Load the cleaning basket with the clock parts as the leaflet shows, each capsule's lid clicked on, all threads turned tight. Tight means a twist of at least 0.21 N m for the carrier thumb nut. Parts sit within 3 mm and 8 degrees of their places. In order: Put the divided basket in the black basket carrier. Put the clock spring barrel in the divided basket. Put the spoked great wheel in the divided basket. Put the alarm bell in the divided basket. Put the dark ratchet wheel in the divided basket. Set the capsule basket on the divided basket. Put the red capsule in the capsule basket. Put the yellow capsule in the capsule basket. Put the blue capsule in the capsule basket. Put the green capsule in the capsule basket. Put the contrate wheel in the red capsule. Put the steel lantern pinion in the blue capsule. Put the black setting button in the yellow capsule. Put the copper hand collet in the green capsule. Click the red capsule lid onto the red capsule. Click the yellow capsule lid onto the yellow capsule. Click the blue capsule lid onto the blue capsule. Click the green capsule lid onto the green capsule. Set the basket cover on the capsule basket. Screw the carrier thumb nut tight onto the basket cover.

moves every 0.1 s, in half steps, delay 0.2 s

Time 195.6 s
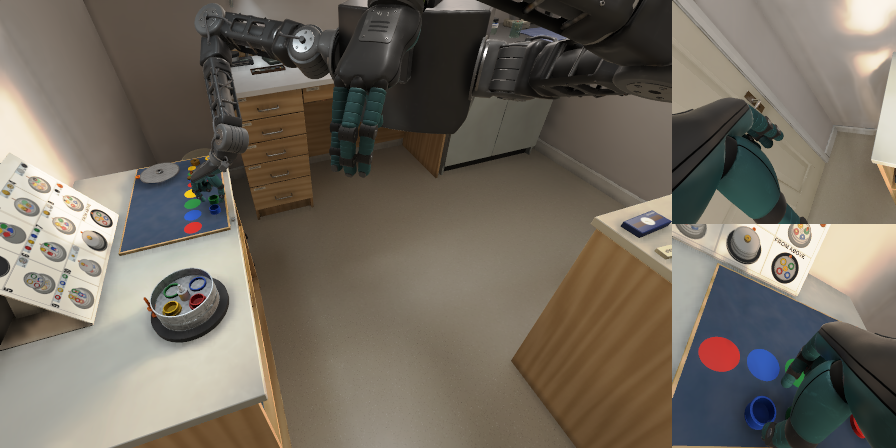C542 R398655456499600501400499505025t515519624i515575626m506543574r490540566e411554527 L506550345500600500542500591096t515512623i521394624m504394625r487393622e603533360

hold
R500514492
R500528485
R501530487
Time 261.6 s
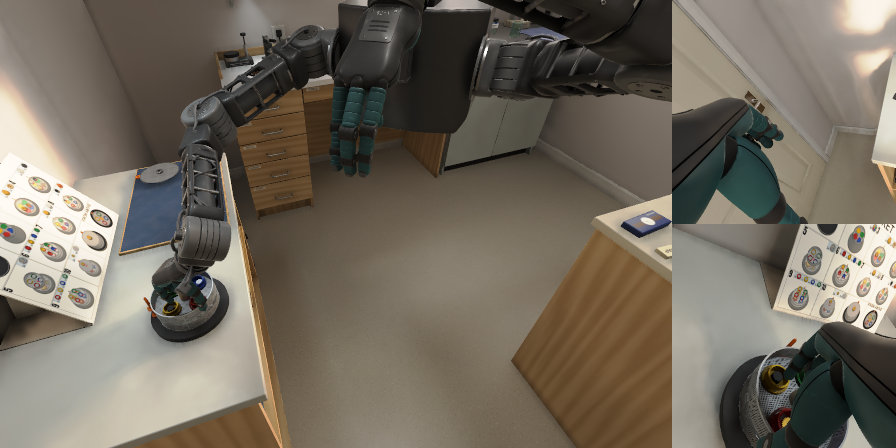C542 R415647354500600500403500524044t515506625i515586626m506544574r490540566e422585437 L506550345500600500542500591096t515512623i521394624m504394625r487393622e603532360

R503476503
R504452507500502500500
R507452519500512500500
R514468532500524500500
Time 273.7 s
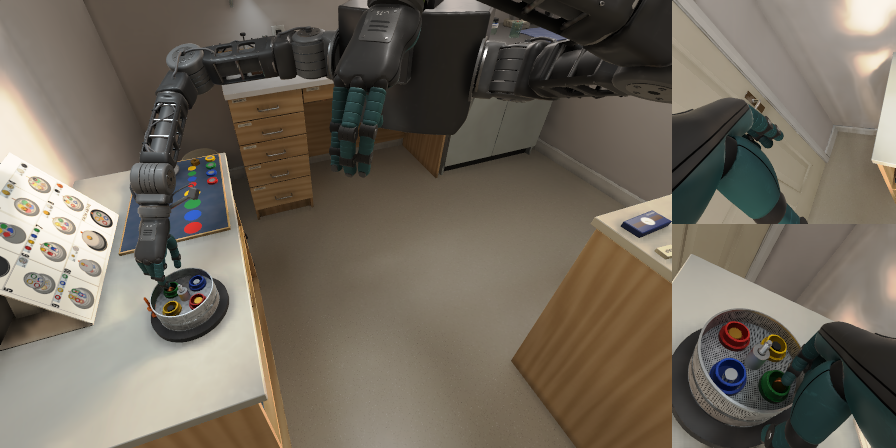C542 R399650377500600499496499400029t515517624i515577625m506544574r490541566e400569486 L506550345500600500542500591096t515512623i521394624m504394625r487393622e603533360

R505502503
R505502505
R503502505
R501502506i499499501
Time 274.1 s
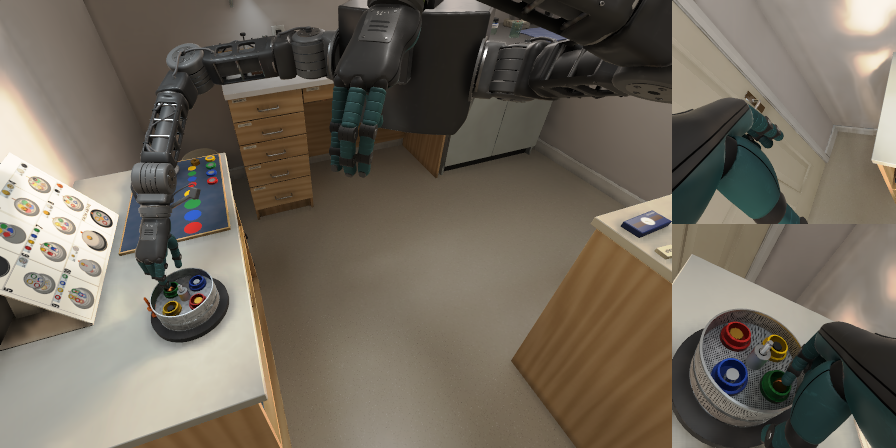C542 R399650377500600499496499400029t515517624i515578625m506544574r490541566e400569486 L506550344500600500542500591096t515512623i521394624m504394625r487393622e603533360

R501502506
R502502508
R502502508
R500502508
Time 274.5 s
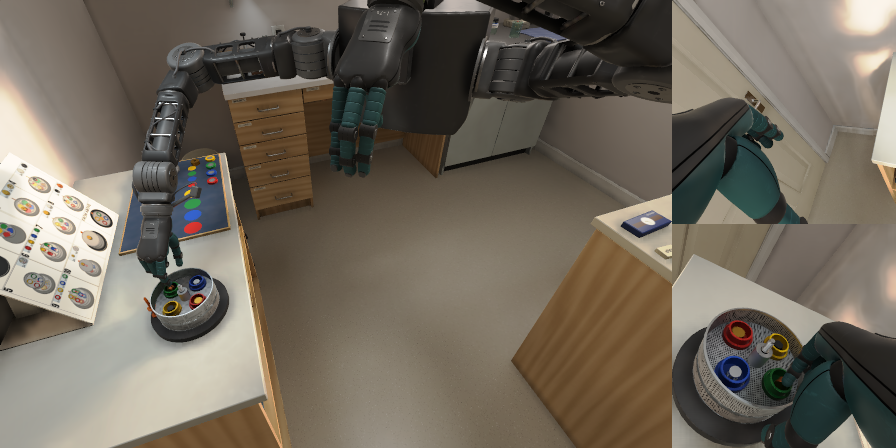C542 R400650378500600499496499400029t515517624i514577626m506543574r490541566e400569487 L506550345500600500542500591096t515512623i521394624m504394625r487393622e603533360

R500504506
R501504506i501499499
R501504506
hold
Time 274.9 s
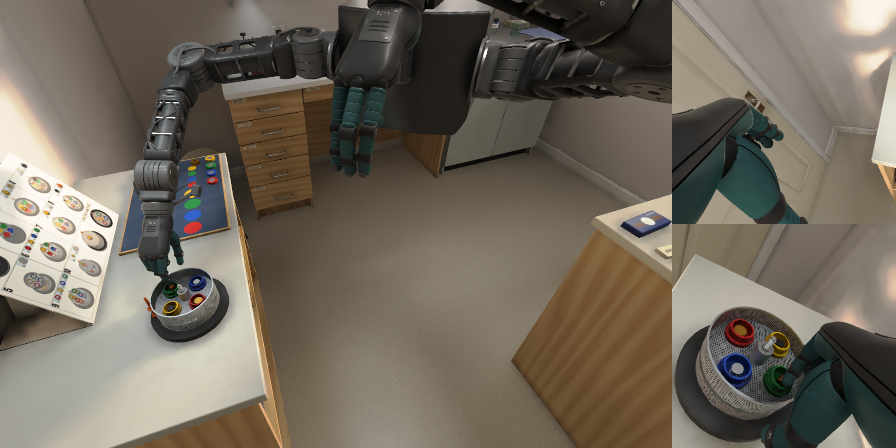C542 R400650380500600499496499400029t515517624i514578626m506543574r490541566e400569489 L506550344500600500542500591096t515512623i521394624m504394625r487393622e603533360

R500502500
hold
R500502500
Ri500501500
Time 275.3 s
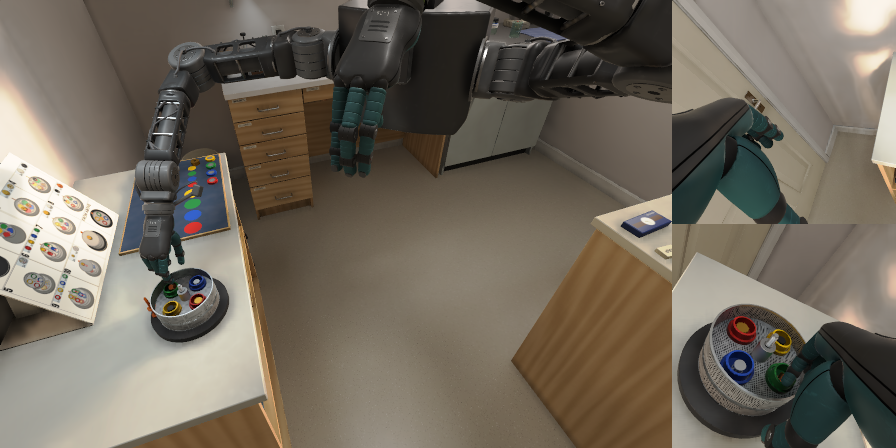C542 R400651380500600499496499400028t515517624i515577625m506544574r490541566e400569489 L506550344500600500542500591096t515512623i521394624m504394625r487393622e603533360

hold
hold
hold
hold
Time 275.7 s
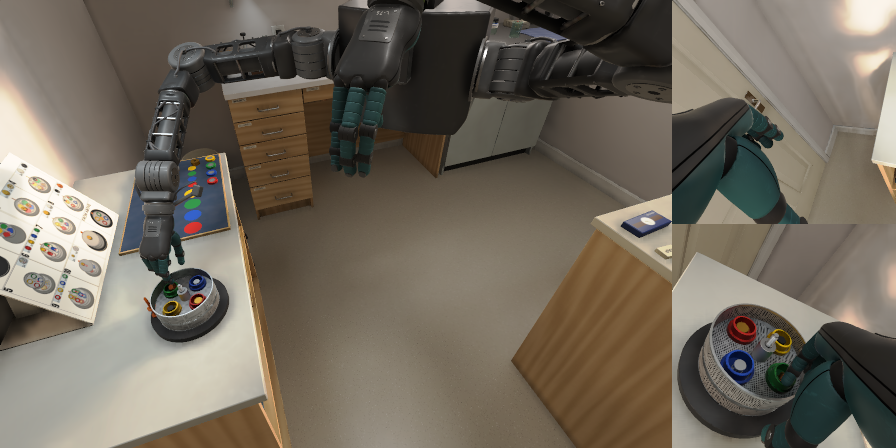C542 R400651380500600499496499400029t515517624i515577625m506544574r490541566e400569489 L506550345500600500542500591096t515512623i521394624m504394625r487393622e603533360

Ri499501501
R500500500
R500496500
R500492500
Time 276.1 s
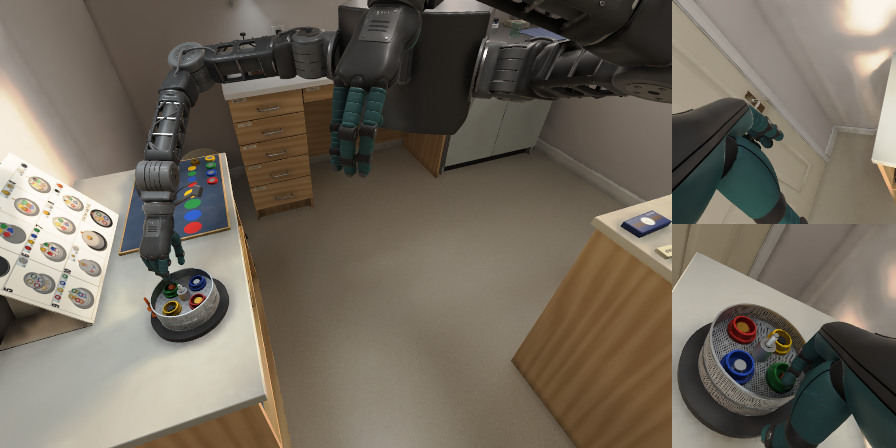C542 R400651380500600499496499400029t515517624i515577626m506544574r490541566e400569489 L506550345500600500542500591096t515512623i521394624m504394625r487393622e603533360

R500488500
R498482499i500499499
R495474495
R494476493
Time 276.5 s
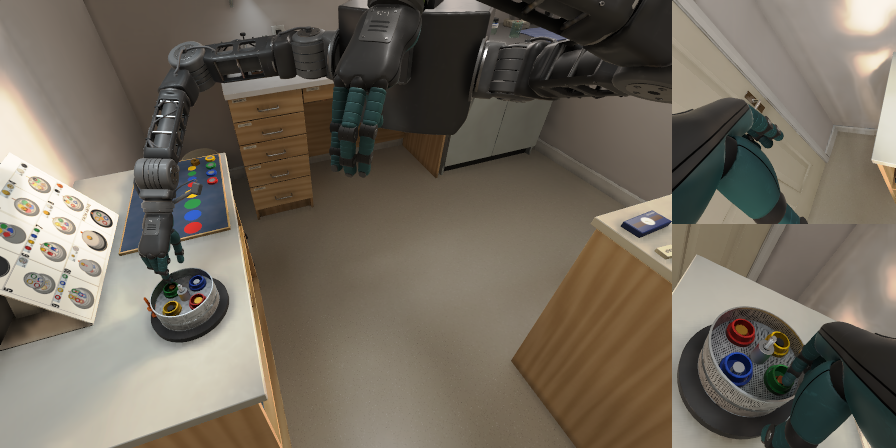C542 R400649380500600499496499400029t515517624i514578626m506544574r490541566e400569489 L506550345500600500542500591096t515512623i521394624m504394625r487393622e603533360

hold
hold
hold
R503514497
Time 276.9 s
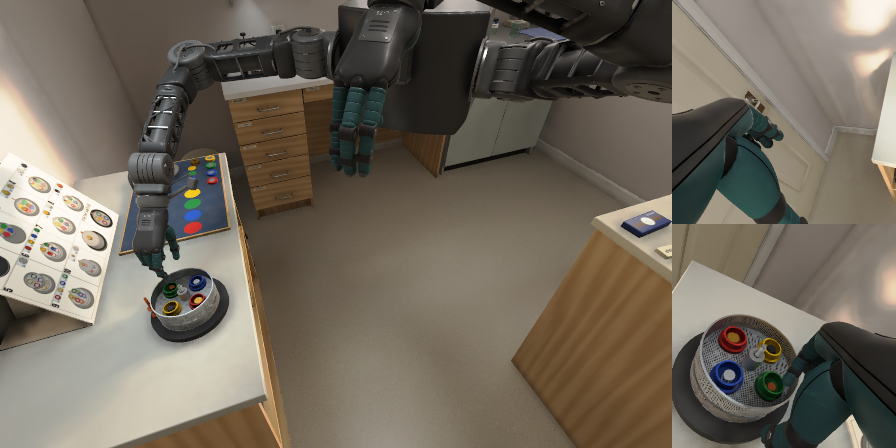C542 R399646379500600499496499400029t515517624i515577625m506544574r490541566e400568490 L506550345500600500542500591096t515512623i521394624m504394625r487393622e603533360

R505526497
R504530499
R502524500
R500514500
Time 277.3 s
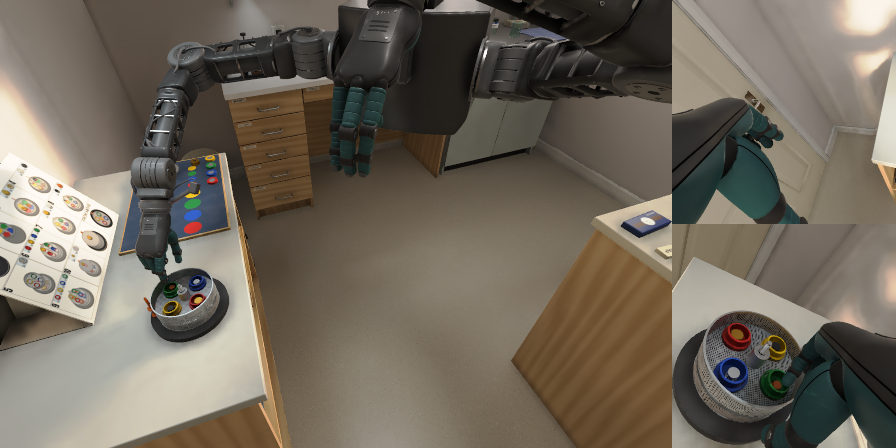C542 R400649379500600499496499400029t515517624i515577625m506544574r490541566e400569489 L506550344500600500542500591096t515512623i521394624m504394625r487393622e603533360

hold
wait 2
R500500498
hold
R501502496
